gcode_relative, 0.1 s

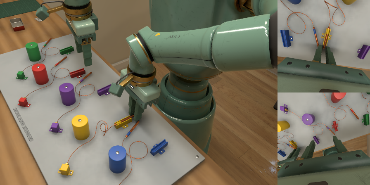R 466 -41 117, -1 0 -100, -17 -99 0, 60. L 423 155 21, 7 0 -100, -4 -100 0, 14. Camera 707 499 521, -47 -55 -69, -79 60 6

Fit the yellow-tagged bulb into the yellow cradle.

T2 G91 G1 X0.0 Y0.0 Z0.0 A0.0 B0.0 C0.0 S19.5
